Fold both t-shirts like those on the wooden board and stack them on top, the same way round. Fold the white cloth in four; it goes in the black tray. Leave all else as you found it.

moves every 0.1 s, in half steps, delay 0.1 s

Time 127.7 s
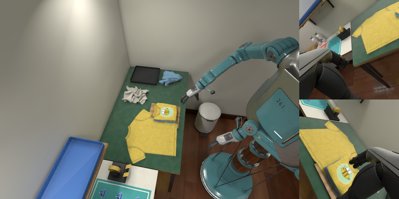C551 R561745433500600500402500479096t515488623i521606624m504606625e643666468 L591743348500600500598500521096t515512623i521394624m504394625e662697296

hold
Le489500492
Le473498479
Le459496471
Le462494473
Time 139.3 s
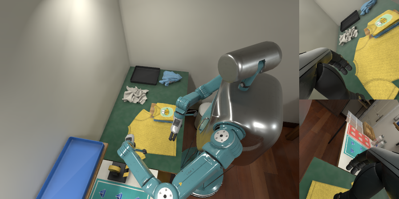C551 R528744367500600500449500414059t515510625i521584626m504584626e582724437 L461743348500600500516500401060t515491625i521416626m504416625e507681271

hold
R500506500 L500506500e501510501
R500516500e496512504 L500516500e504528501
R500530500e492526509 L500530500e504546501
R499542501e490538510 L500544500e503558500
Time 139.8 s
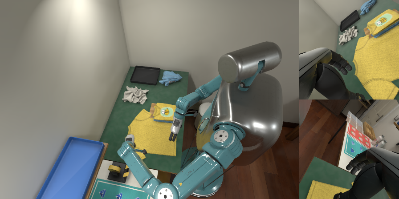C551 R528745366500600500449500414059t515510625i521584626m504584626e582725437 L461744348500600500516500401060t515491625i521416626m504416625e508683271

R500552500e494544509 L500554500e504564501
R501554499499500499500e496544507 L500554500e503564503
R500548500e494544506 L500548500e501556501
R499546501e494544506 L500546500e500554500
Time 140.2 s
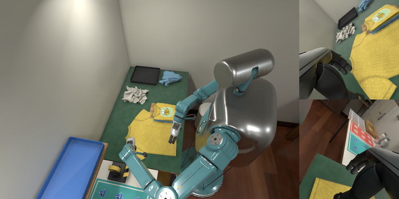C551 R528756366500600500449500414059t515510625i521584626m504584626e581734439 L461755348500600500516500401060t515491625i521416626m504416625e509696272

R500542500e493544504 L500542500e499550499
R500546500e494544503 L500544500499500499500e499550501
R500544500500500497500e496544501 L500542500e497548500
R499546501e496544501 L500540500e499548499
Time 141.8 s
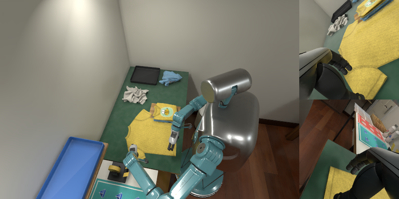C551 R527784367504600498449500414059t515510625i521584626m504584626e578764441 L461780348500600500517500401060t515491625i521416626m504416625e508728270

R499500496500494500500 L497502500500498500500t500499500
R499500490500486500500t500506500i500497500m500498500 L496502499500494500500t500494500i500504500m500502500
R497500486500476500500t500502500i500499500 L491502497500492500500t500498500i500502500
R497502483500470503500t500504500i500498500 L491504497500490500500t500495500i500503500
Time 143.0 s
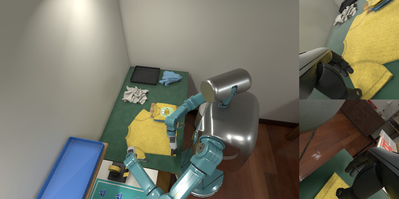C551 R526787360502600500499500400040t516521624i521575626m504576625e565757438 L457784348500600500532500405039t515479624i521426625m504424625e509729270

R500514494500468503500m500495500e465468504 L497522500500488500500m500504500
R499516496500468500500t499500500i500499500m500499500e466470503 L499524499500490500500t499503501i500500501m500504501
R499518499500472500500t501513497i500492498m500496499e469470500 L497524500500492500500m500504500
R499518499499476501500t500498500i500499500m499500500e475472500 L499526499500492500500t500495499i500504499m500501499
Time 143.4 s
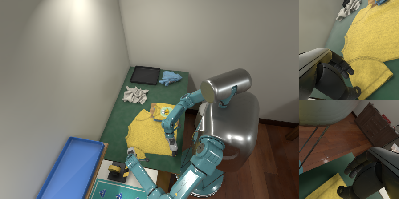C551 R526790358501600500522500402030t516525624i521570625m504571625e557750439 L456789347500600500540500408031t515475624i521430625m504428625e510731271

R501524499499484501500t500505499i500496499m500497499e482478502 L500528500t500499500i500501500m500502500
R501528499500494500500t499493502i500503501m500500501e487486504 L500530500t500496500i500503500
R499520501t500502500i500499500 L500520500t501492498i500506499m500504500
Rt500508498i500495499m500498499 Lt500502500i500499500m500501500
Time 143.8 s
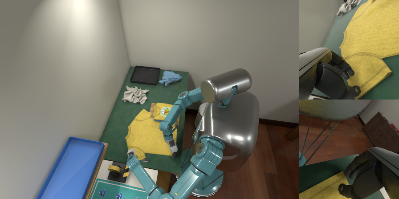C551 R526794358500600500534500406022t516530623i521565624m504569624e553745439 L456794347501600500543500410026t515473624i521433625m504431625e511733272

R501500501t500497501i500502501m500499500 Lm500499500
hold
Ri500505501 Lt500503501
R500502500 L500502500
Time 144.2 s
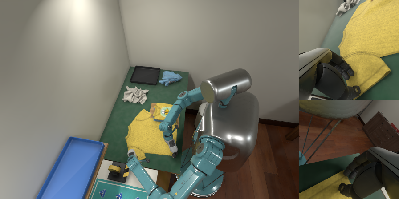C551 R526795358501600500533500406024t515529624i521567625m504568625e553745439 L456795347500600500543500410027t515474624i521432625m504432625e511734272

R500504500 L500504500
R500506500 L500506500
R500508500 L500508500
R500508500 L500508500
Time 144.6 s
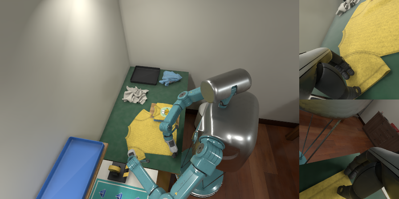C551 R526796358501600500533500406028t515526625i521568625m504569625e553746439 L456796347500600500543500410028t515475624i521432625m504431625e511734272

R500506500 L500508500
R500506500 L500508500
R500508500
hold
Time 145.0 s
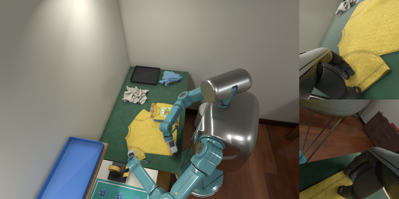C551 R526797358500600500533500406028t515525625i521568625m504569625e553746439 L456797347500600500543500410028t515475624i521432625m504431625e511735272

R500506500 Lt499499500
hold
Li500499501m499500501
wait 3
Rt500502499i500498500m500498500 Lt500497500i500501500m500501500
R500506503t500506499m500499500 L500508500t500495499i500503499m500502499
R499506504t501511498i500495499m500498499 L499508501t501490498i500506498m500504499
Rt502519495i500490497m500496498 L500506503t501484496i500511497m501506498
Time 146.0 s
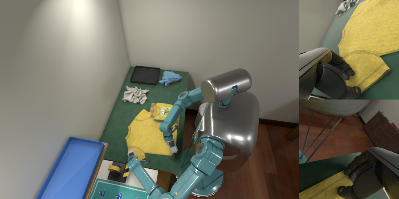C551 R526797358500600500533500406027t515526624i521568625m504567625e553746439 L456797347500600500543500410027t515475625i521433625m504433625e511735272

R499506504t503526491i499484495m500492497 L500506503t502477493i500514496m501507498
R500504503t503528488i499483494m500491497 L500504503t503475490i499517494m501509497
R500502503i499487495m500492498 L500504503t502480491i499514494m500508497
R499502504t502517492i500487495m500494499 L497504503t502484493i499512495m500506498
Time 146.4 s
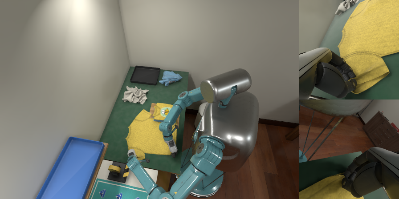C551 R526798359501600500533500406000t517544619i520558623m504561622e554746439 L456797348500600500543500410001t516458620i521444622m505440623e511735273

R497504503t502518492i500485495m500495499 L497504503t502483492i500514495m500504499
R497506503m500495499 L497506503
R499506504t502518491i499484494m500494498 L499506504t502481491i499516494m500505499
R499508507t502518492i499484494 L500506506t502481491i498515494
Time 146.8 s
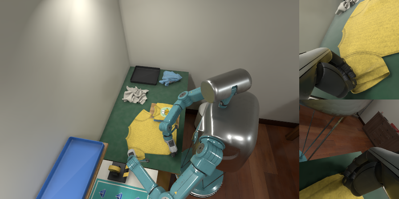C551 R525797359501600500533499406000t517546620i521558624m504557623e554746439 L455798348500600500543500410000t517457620i522444623m505445622e511735274

R497508509t502518491i499483493m501494498 L499506507t502479490i498517493m500505499
R497508509t502519491 Lt503477489i499518492m500505498
R497508509t502521489i498481492m501493497 L497506506t503476488i499519492m500505498
R499508510t502522488i498480491 L497506506t503475488m500505498
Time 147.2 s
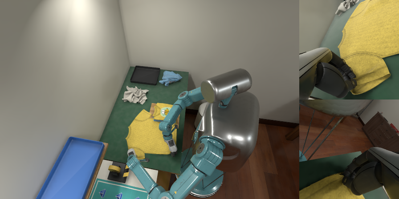C551 R525797360501600499533499406000t517547620i522558624m504556623e554746440 L455797349500600500543500410000t516458621i521445624m504447622e510736274

Rt503522488i499479491m500492497 L497506506t503474487i499520491m500506498
R494506506
R494506506 Lt503473487
Rt504523488i502478491 L497506503i499521490m501505497
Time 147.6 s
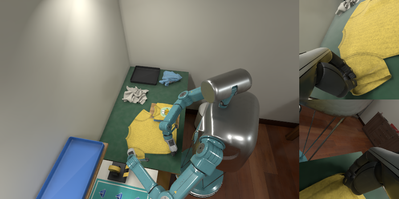C551 R525797360501600499534499406000t515547620i517558624m504556623e554746440 L455797350500600500543500410000t516458621i520445624m504449622e510736275

Lm501506497
Rm501492496 Lt504472486
Rt503524487m501491496 L500506503
Ri496481491 Li498522490
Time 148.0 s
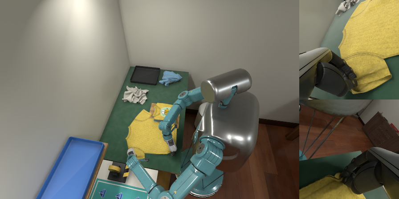C551 R525797360501600499533499406000t516547621i524555624m504556624e554746440 L455797350500600500543500410000t517458622i522445624m505448623e510736275

L500506503m500507497
Rm500490496
R497508503i499479490 Lt503471485i498523489
hold
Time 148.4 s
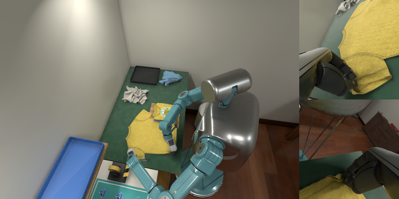C551 R525797361501600499533499406000t514548621i519555624m504556624e554746441 L455797350500600500543500410000t516458622i521445625m504449623e510736275

R499506504m500490495 L499502504m501507497
R500502506500502500500t504525486e497494509 L501492507t503470484
R499496507497504500500e496490516 L501480510499502501500
R500490508496504499500m501490495e497488520 L499468513499504501500
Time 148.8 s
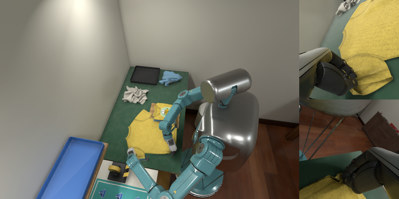C551 R525797361500600499533499405000t515548621i523554624m504555624e554746441 L455796351501600500543500410000t517458623i522445625m504451623e510736275

R501486507494504497500e500492520 L500462517500506500500
R501486507493504499500 L500462520500506500500t502470484
R500488508493504499500 L502468521497506500500
R500488508491504497500 L503468525494506497500i497523488m500506496
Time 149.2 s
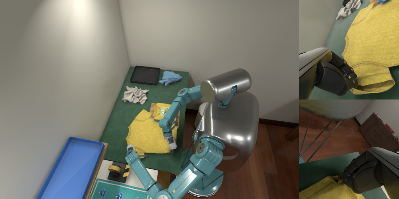C551 R525794363501600495530495405000t515548621i523553624m504555624e554744445 L455789354500600499539499408000t518458623i522445625m504451623e508734276

R500490508491504497500 L504470530494508497500i497524488
R500492508491504497500 L503472531494508497500
R500494508491504497500 L503476534494508497500m501506497
R501496510491504497500 L502478533494506497500
